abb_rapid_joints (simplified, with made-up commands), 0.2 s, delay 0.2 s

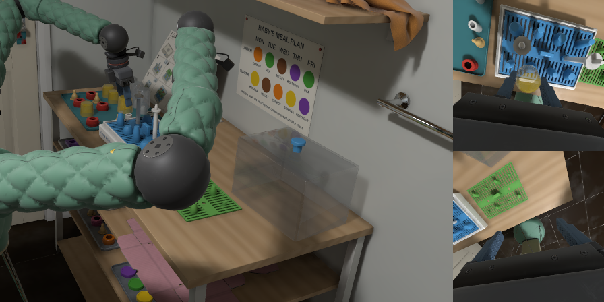R joints 116 44 -86 116 -63 101 -104, 600 -129 313, 0 0 -100, 0 -100 0, 110. L joints -25 109 41 138 101 -83 72, 521 352 174, 20 6 -98, 22 -97 -1, 47. Torso joints 475. Camera 257 -1306 798, 33 85 -42, 94 -31 10
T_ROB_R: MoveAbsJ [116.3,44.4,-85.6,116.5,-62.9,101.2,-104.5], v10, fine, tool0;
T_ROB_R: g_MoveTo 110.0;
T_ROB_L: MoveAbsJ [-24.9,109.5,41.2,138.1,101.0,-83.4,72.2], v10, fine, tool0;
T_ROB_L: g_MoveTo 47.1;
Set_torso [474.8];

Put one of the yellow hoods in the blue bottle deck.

T_ROB_R: MoveAbsJ [116.4,44.3,-85.6,116.5,-62.9,101.1,-104.3], v10, fine, tool0;
T_ROB_L: MoveAbsJ [-32.0,124.8,45.8,136.9,103.8,-72.6,82.0], v400, fine, tool0;
T_ROB_L: g_MoveTo 37.2;
